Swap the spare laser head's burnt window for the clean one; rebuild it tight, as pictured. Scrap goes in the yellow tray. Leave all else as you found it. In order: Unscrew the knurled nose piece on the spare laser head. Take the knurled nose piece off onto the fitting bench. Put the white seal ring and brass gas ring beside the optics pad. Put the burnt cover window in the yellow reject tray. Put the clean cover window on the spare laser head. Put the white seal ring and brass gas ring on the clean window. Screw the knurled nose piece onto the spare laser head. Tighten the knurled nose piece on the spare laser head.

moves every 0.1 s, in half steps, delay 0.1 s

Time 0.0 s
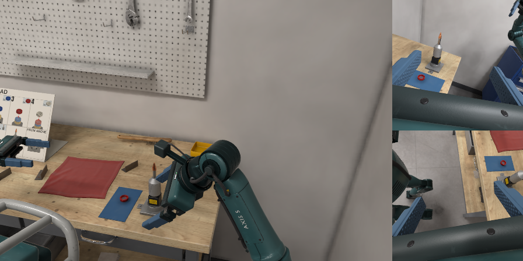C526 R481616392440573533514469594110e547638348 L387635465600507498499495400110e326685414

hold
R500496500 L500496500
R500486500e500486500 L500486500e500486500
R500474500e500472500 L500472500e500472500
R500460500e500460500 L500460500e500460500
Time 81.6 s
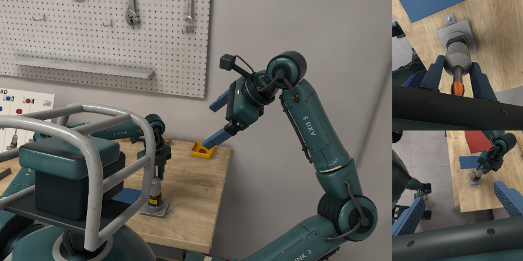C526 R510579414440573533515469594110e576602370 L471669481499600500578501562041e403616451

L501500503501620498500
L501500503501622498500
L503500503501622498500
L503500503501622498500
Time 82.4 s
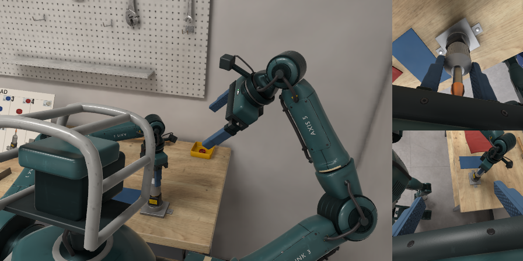C526 R510579415440573533515469594110e576602370 L471670481498600500545501410041e402620452

L504500502499620497500
L504500502499620497500
L504500500498622499500
L504500500498622499500
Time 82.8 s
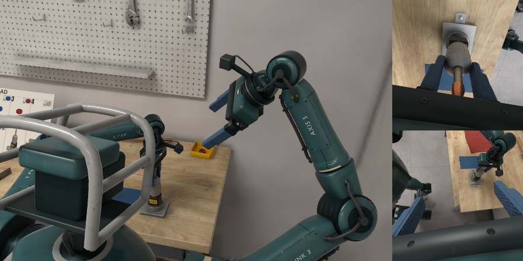C526 R510579415440573533515469594110e576602370 L471670481499600500458500409041e402621452

L504500500498622499500
L503500499500620500500
L503500499500622500500
L503500499500622500500
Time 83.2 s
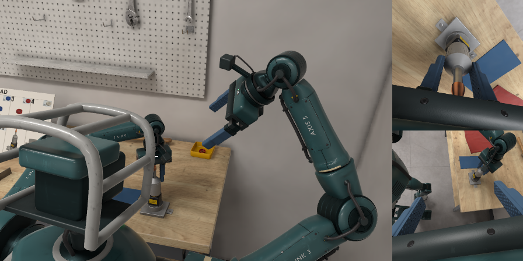C526 R510579415440573533515469594110e576602370 L471670481499600500403499476041e402623452

L503500499500618500500
L503500499500596500500
L501500498500566500510
L501500498500514500500
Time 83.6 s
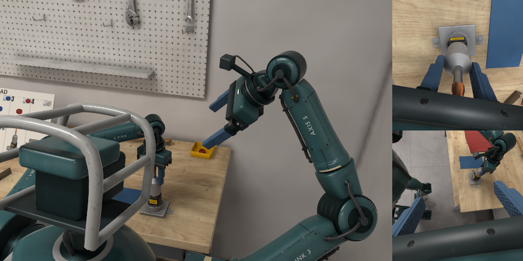C526 R510579415440573533515469594110e576602370 L471670481499600500416499554041e403624452

L500500500500462500500e500494500
L499500502500418500500
L499500502500392500500
L500500500500380500500
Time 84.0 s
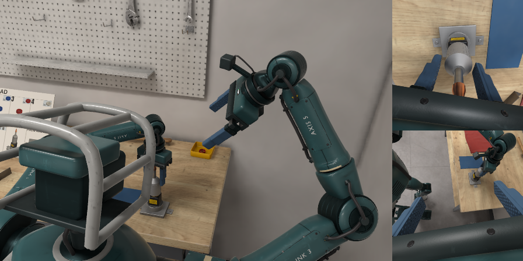C526 R510579415440573533515469594110e577602370 L471670481499600500407499538051e403623452

L500500500500378500500
L500500500500378500500
L500500500500380500500e499488497
L500500500500380500500
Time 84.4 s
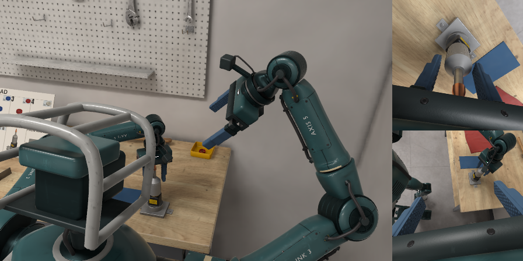C526 R510579415440573533515469594110e577602370 L471670481499600500412499452051e403623452

L500498500500378500500
L500498500500378500500
L500500500500380500500
L500500500500380500500
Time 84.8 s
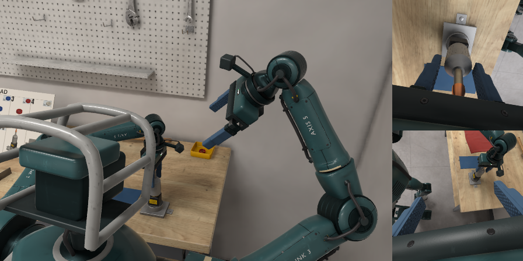C526 R510579415440573533515469594110e576602370 L471669481499600500482500402051e403621452

L500500500500378500500
L500500500500378500500
L500500500500380500500
L500500500500380500500
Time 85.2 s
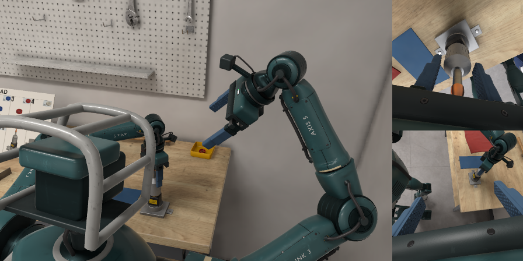C526 R510579415440573533514469594110e576602370 L471670481499600500566500424051e402620452

L500500500500378500500
L500500500500378500500e503482497
L500500500499378502500
L501500498499380502500
